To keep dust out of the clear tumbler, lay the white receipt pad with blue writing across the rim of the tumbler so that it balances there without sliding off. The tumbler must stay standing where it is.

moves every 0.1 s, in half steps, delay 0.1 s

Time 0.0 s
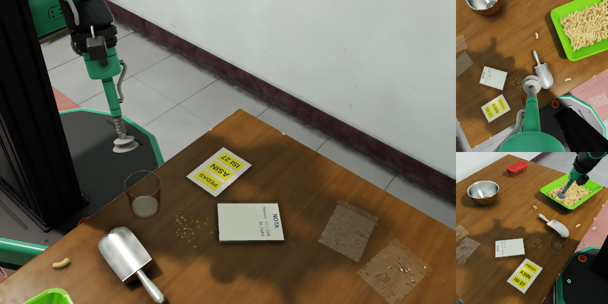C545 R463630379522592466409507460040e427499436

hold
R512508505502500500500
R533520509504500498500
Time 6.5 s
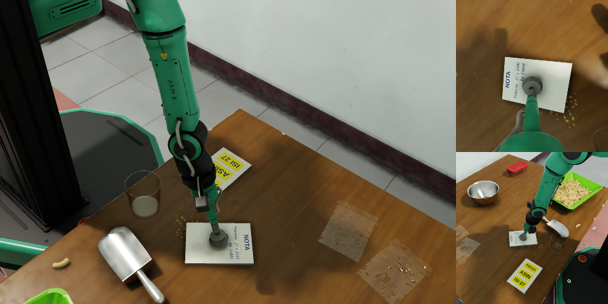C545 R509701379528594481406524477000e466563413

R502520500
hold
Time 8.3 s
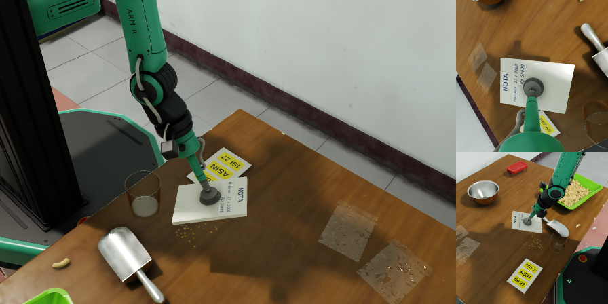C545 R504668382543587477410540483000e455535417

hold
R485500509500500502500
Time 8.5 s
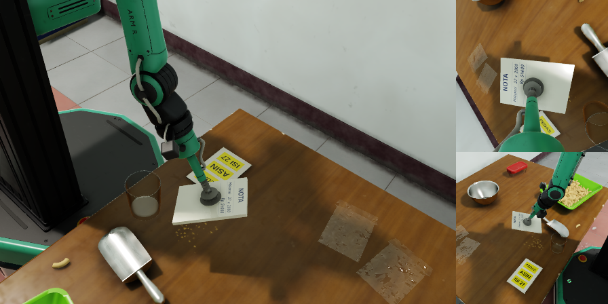C545 R504668382543587476410540483000e455535417

R463500519502500506500
R440500531503502510500
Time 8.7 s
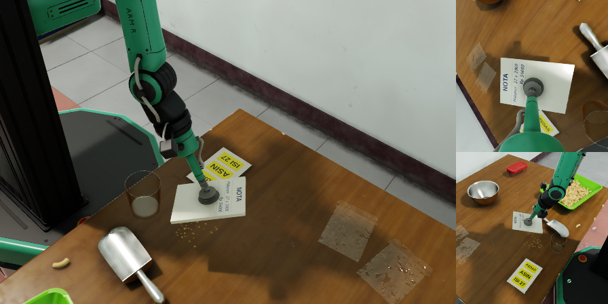C545 R501668383542588477409539483000e455535417

R425502538505504514500
R419502542505504516500
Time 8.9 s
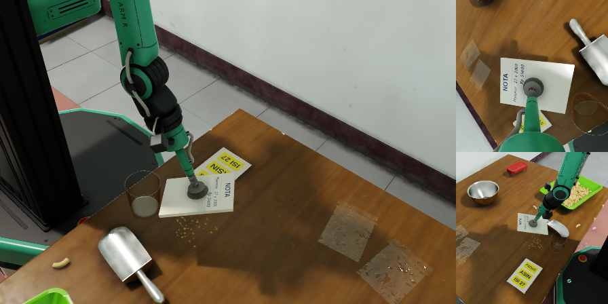C545 R495668386538590478408535484000e453532418

R419504542507502517500
R419508542507502517500
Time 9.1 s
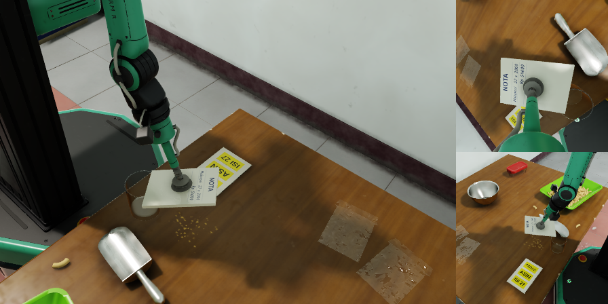C545 R486669391532592479406530486000e451530419

R421512542507502515500
R431518537507502515500
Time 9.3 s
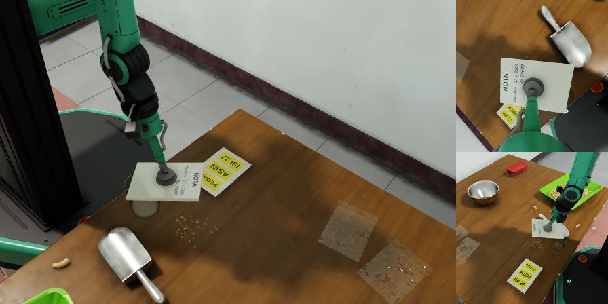C545 R477670395526595482404524488000e449528419

R442522531507502513500
R460528521505502512500
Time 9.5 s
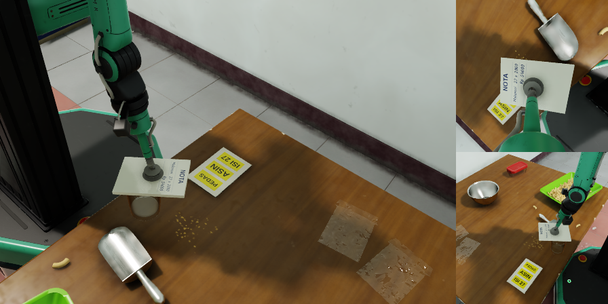C545 R470672399521597485402519489000e447528420

R477530512503502508500
R490530507
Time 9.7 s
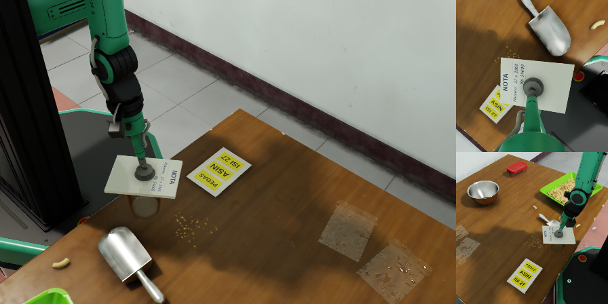C545 R466675401517598487402516490000e447529419

R498524502
R500520500
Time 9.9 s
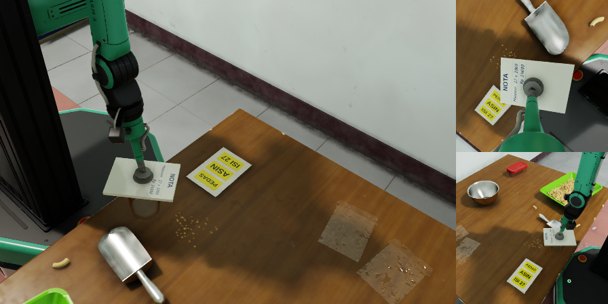C545 R465678401515598487401514490000e448532419

R502516498
R502510500
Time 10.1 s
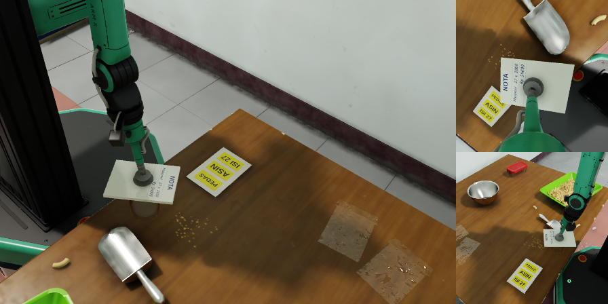C545 R465680401516598487401514490000e448534418

hold
hold
R502504500500500500530
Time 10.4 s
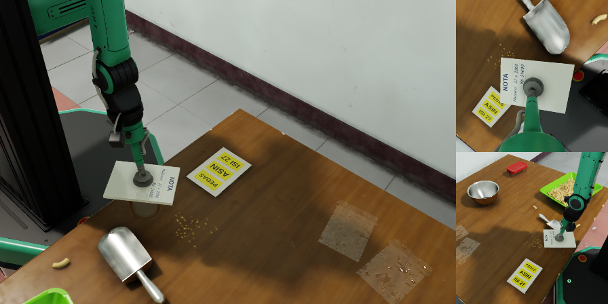C545 R465680401516598487402514490000e448535418

R502502500
R502500500
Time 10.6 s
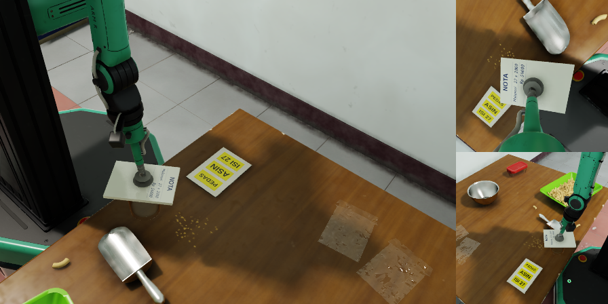C545 R465680401515598487401514491000e448535418

R502498500
R500492502
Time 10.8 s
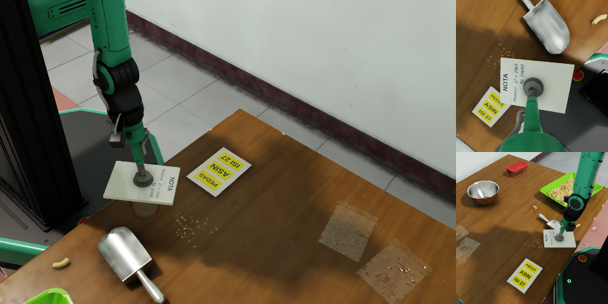C545 R465680401515598487401514491040e448535418

R498486502
R494470504496500496500
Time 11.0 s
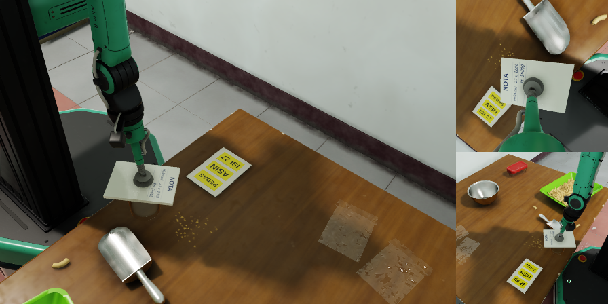C545 R465680401515598487401514490040e448534418

R491452509491500493500
R485430515485500489500
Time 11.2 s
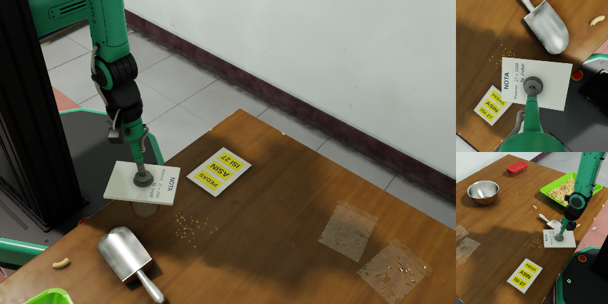C545 R465677401516598486402515490040e447532419

R480420522483500485500
R478420524481500483500
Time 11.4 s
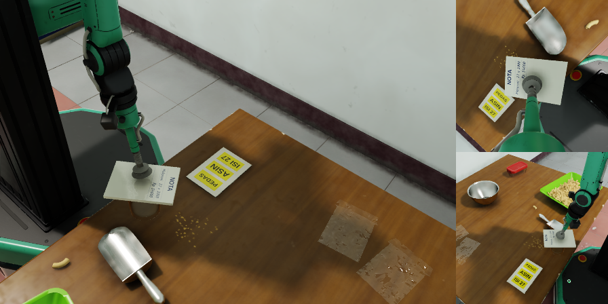C545 R464670403520596482402518490040e444526422

R480430524481502483500
R483446519485502487500
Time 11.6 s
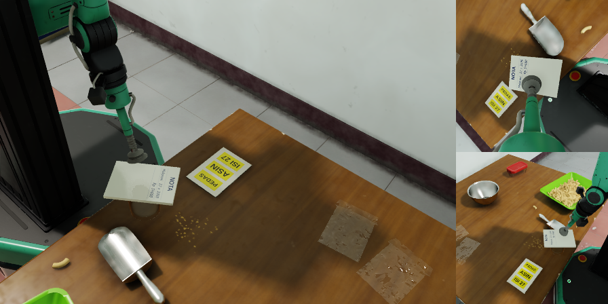C545 R461661405526593475404524488040e439519427

R487462515487500491500
R493480509494500494500
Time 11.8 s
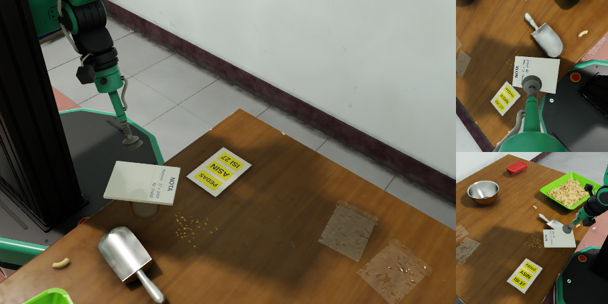C545 R459655407531590469405528487040e436515431

hold
hold
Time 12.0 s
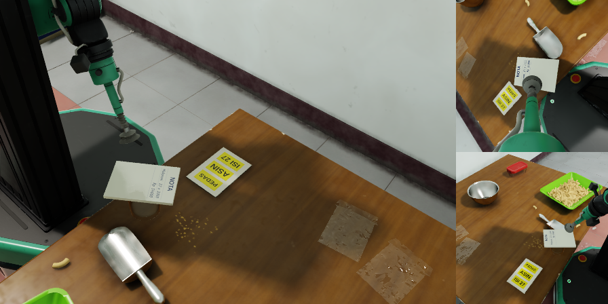C545 R458653408533588466406530486040e434513433

R502500500
hold
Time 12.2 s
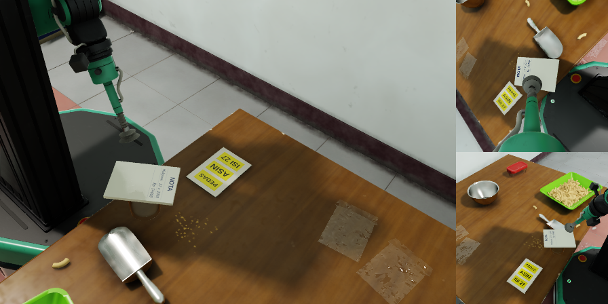C545 R458653408533588467406530486040e434513433

hold
hold
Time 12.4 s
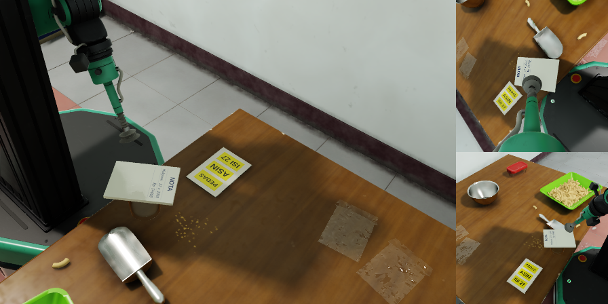C545 R458653408533588467406530487040e434513433

hold
hold
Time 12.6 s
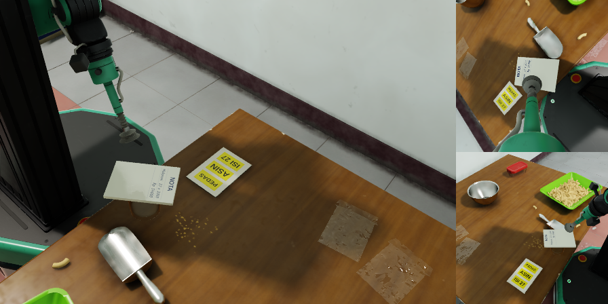C545 R458653408533588467406530486040e434513433

hold
hold
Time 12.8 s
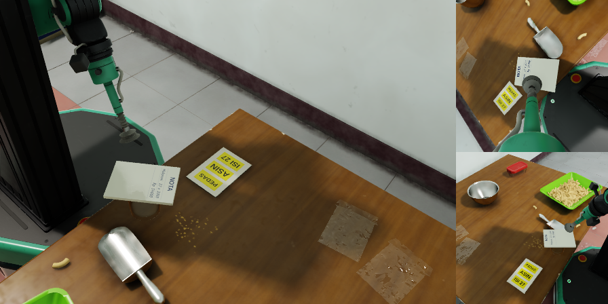C545 R458653408533588467406530486040e434513433

hold
hold
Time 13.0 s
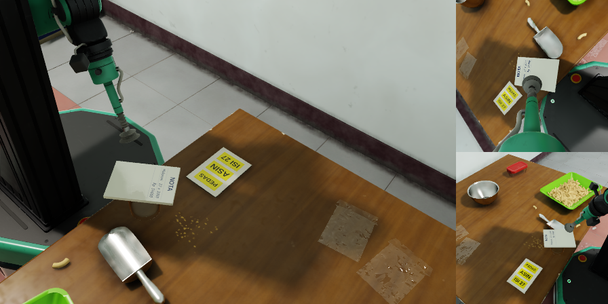C545 R458653408533588467406530487040e434513433

done
